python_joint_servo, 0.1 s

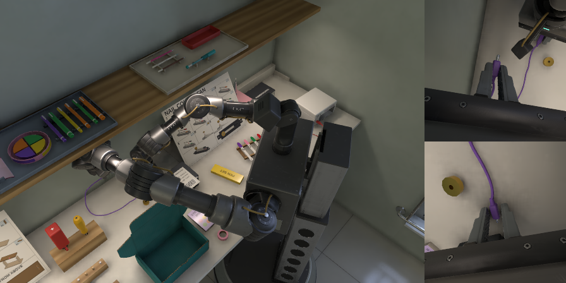R joints 105 -18 -131 57 -48 45 -52, 561 85 766, -15 13 -98, 73 -65 -19, 21. L joints 113 10 -138 49 -34 66 -142, 700 143 915, -4 -48 -88, -87 45 -20, 11. Torso joints 558. Base. Camera 33 822 2030, 21 -64 -74, -95 -32 0
right.servo_j([1.839, -0.316, -2.283, 0.996, -0.846, 0.790, -0.915])
right.gripper.move(0.021)
left.servo_j([1.981, 0.178, -2.411, 0.863, -0.589, 1.144, -2.472])
left.gripper.move(0.011)
torso.move(0.558)
base.move(0.000, 0.000, 0.000)

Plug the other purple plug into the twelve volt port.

right.servo_j([1.833, -0.319, -2.284, 0.991, -0.843, 0.789, -0.915])
left.servo_j([1.979, 0.176, -2.412, 0.858, -0.588, 1.147, -2.473])
left.gripper.move(0.000)
